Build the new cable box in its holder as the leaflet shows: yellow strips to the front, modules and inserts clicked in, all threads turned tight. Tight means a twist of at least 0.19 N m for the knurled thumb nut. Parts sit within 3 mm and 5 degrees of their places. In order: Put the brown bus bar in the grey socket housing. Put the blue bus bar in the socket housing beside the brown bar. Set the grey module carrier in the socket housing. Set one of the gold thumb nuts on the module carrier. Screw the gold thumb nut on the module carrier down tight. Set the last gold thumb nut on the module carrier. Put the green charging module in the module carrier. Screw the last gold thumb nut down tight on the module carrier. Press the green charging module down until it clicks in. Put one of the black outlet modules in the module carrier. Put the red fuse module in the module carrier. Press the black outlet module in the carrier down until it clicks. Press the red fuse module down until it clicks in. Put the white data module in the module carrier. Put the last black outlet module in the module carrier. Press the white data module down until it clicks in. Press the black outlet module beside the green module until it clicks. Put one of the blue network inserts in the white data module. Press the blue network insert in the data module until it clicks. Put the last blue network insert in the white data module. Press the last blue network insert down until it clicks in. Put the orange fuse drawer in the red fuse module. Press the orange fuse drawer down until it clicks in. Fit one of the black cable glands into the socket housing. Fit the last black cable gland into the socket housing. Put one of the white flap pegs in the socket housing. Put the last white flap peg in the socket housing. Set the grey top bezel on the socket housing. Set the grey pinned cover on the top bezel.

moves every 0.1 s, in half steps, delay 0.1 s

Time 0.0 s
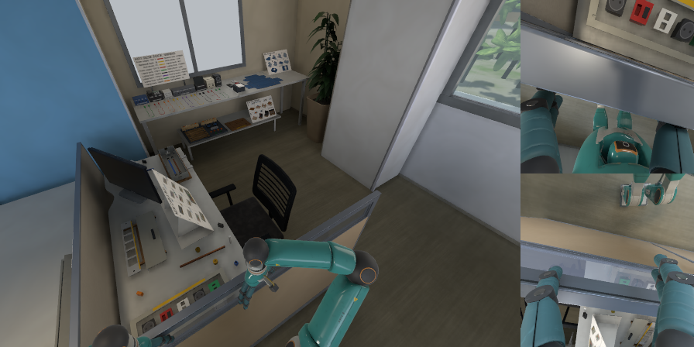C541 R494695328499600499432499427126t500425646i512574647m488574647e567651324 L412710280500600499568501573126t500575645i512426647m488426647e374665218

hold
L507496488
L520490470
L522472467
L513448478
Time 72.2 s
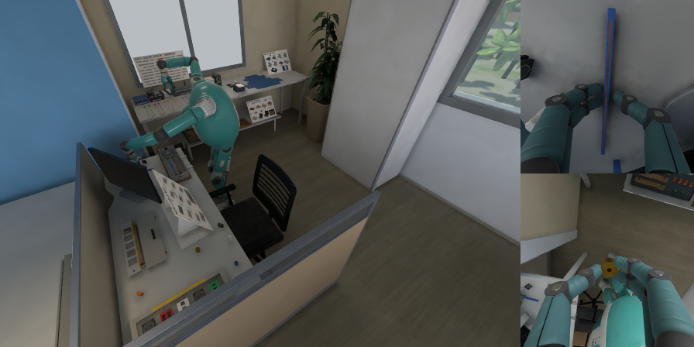C541 R297676733500600500568500574014t500485645i512517646m488515646e347629787 L266760565498600504537504407014t500516645i512485647m488486647e337678557

Li500505500m500505500
Lt500496500i500505500m500505500
Lt500496500i500505500m500505500
Lt500501500i500502500m500500499
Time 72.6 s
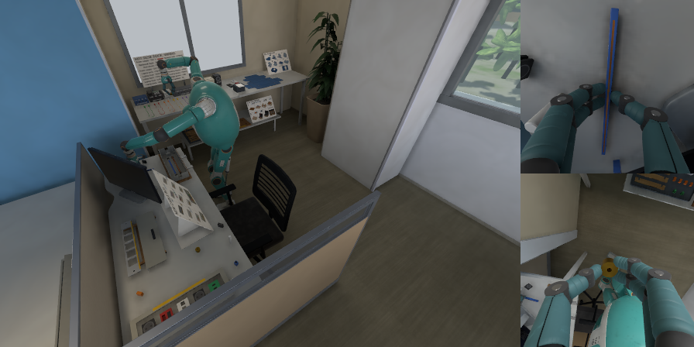C541 R297676733500600500568500574014t500485645i512517646m488515646e347629787 L266760565498600504537504407005t500513645i512491647m488490647e337679557

Lt500497498i500503498m500503498
Lt500493497i500505497m500506497
L501508503t500489496i500507497m500508497
hold
hold
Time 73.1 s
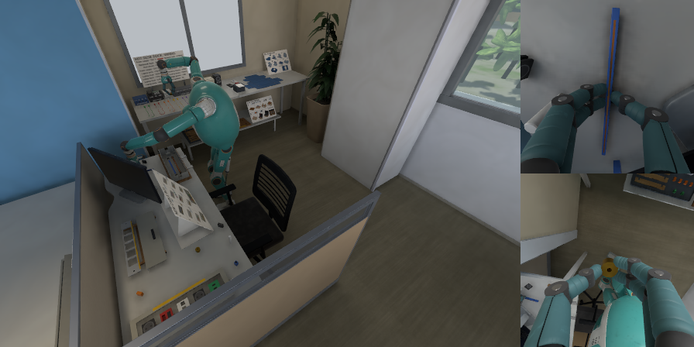C541 R297676733500600500568500574014t500485645i512517646m488515646e347629787 L266761565498600504537504407004t500512644i512492646m488491646e337679557

L501482503
L501452503i500507497
L498420499502502501500m500508497
L506410501502508501500
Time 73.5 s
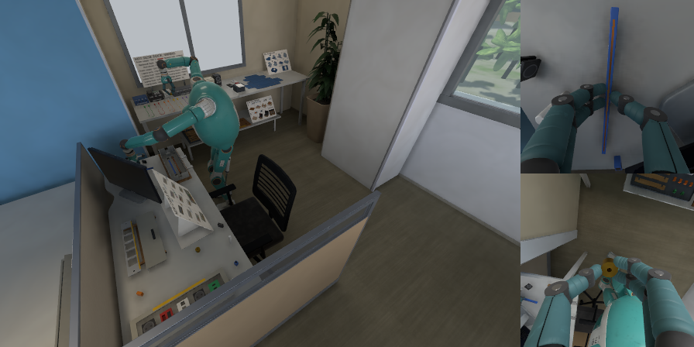C541 R297676733500600500568500574014t500485645i512517646m488515646e347629787 L265756566498600504537504407003t500512645i512491646m488491646e338676554

L535428507498524503500
L566452514495540504500
L589476515492554505500
L597490516492562505500e566470439
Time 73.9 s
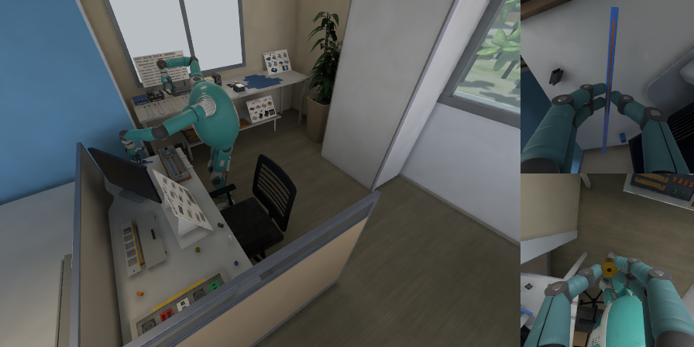C541 R297676733500600500568500574014t500485645i512517646m488515646e347629787 L273740567496600503520504402003t500512645i512491646m488491646e345666543

L603500519491566504500
L602500521488568505500
L602500521489568503500
L602500521487566502500
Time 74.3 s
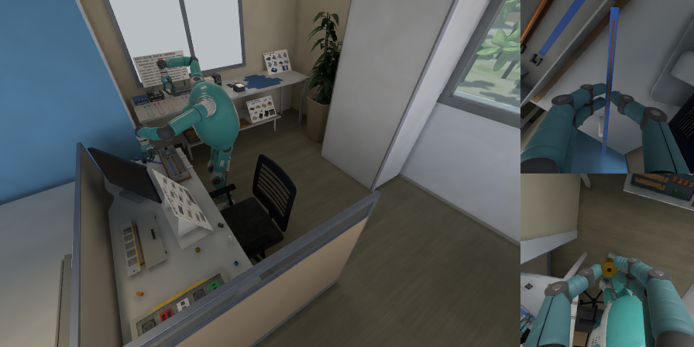C541 R297676733500600500568500574014t500485645i512517646m488515646e347629787 L295739571491600498470495405003t500512645i512491646m488491646e360660531

L602500521486564501500
L600502520484562500500
L584522515486552501500e532494486
L563544512490540501500
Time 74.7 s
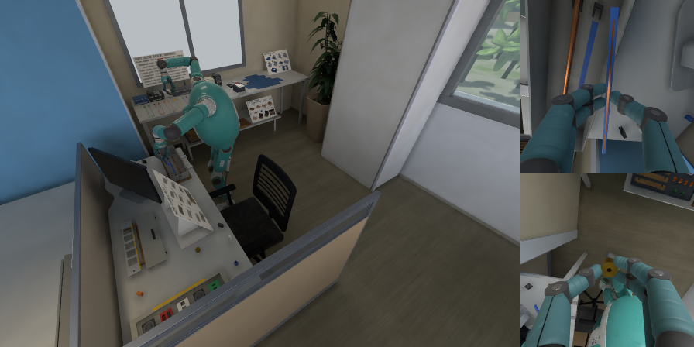C541 R297676733500600500568500574014t500485645i512517646m488515646e347629787 L318738574487599492429485431003t500512645i512491646m488491646e371657525

L535558507496522500500
L512564503498508499500
L500552500
L500532500501500498500
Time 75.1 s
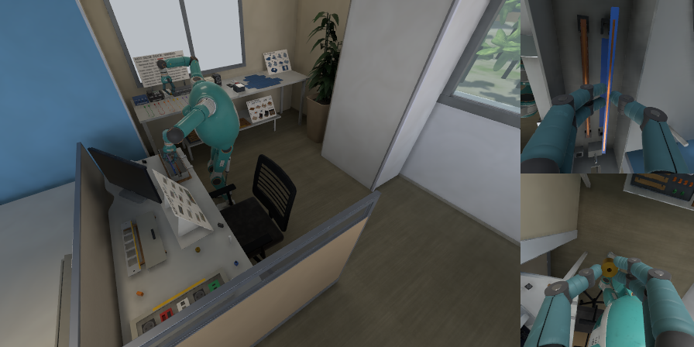C541 R297676733500600500568500574014t500485645i512517646m488515646e347629787 L327750576484598490417482448003t500512645i512491646m488491646e373662524

L500516500
L500506500500500500500
hold
hold
